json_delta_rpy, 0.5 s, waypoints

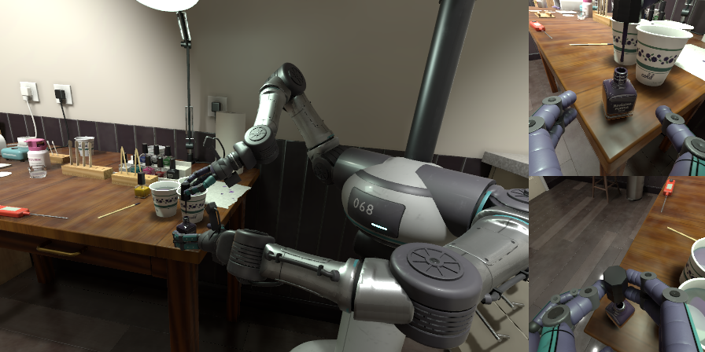R 394 -228 861, 81 -26 -53, -29 -96 3, 11, tips 0 -12 96, 8 11 97, -8 10 96. L 396 -192 785, 14 -96 -24, -99 -14 0, 62, tips 0 37 96, 8 -36 96, -8 -37 97. Camera 557 241 1047, -57 -77 -30, -81 58 7

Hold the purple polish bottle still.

{"right": {"position": {"x": 0.2, "y": -0.9, "z": 0.0}, "rotation": {"roll": -0.1, "pitch": 0.1, "yaw": -0.1}, "grip": 0.01, "thumb": {"thumb_x": 0.0, "thumb_y": 15.7, "thumb_z": -7.7}, "index": {"index_x": 0.0, "index_y": -12.6, "index_z": -5.3}, "middle": {"middle_x": 0.0, "middle_y": -13.5, "middle_z": -5.9}}, "left": {"position": {"x": 1.8, "y": -12.3, "z": -5.8}, "grip": 0.62, "thumb": {"thumb_x": 0.0, "thumb_y": -5.0, "thumb_z": -1.0}, "index": {"index_x": 0.0, "index_y": 6.0, "index_z": 0.0}, "middle": {"middle_x": 0.0, "middle_y": 5.0, "middle_z": 0.0}}}
